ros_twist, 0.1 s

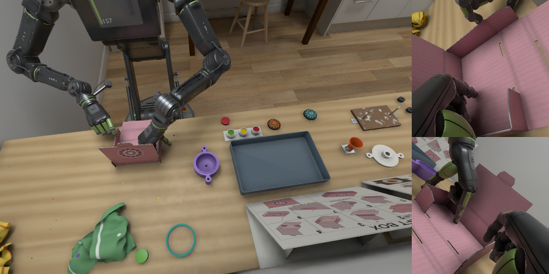R 434 -91 33, 48 27 -83, 72 42 55, 35, tips 16 12 112, 15 82 113, 6 44 74, -10 40 66, -21 39 59. L 515 65 19, 13 13 -98, -25 96 9, 67, tips 15 9 124, 15 -102 125, 6 -43 74, -10 -40 66, -21 -39 60. Base. Camera 920 207 749, -51 7 -86, 14 99 0

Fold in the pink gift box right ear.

right_twist: {linear: {x: 0.003, y: 0.000, z: -0.001}, angular: {x: 0.03, y: 0.00, z: 0.02}}
right_gripper: {position: 0.036}
right_thumb: {thumb_x: 0.000, thumb_y: 0.000, thumb_z: 0.000}
right_index: {index_x: 0.000, index_y: 0.000, index_z: 0.000}
right_middle: {middle_x: 0.000, middle_y: 0.000, middle_z: 0.000}
right_ring: {ring_x: 0.000, ring_y: 0.000, ring_z: 0.000}
right_little: {little_x: 0.000, little_y: 0.000, little_z: 0.000}
left_twist: {linear: {x: -0.001, y: 0.004, z: -0.031}, angular: {x: 0.00, y: 0.00, z: 0.00}}
left_gripper: {position: 0.066}
left_thumb: {thumb_x: 0.000, thumb_y: 0.000, thumb_z: 0.000}
left_index: {index_x: 0.000, index_y: 0.000, index_z: 0.000}
left_middle: {middle_x: 0.000, middle_y: 0.000, middle_z: 0.000}
left_ring: {ring_x: 0.000, ring_y: 0.000, ring_z: 0.000}
left_little: {little_x: 0.000, little_y: 0.000, little_z: 0.000}
cmd_vel: {linear: {x: 0.000, y: 0.000}, angular: {z: 0.00}}
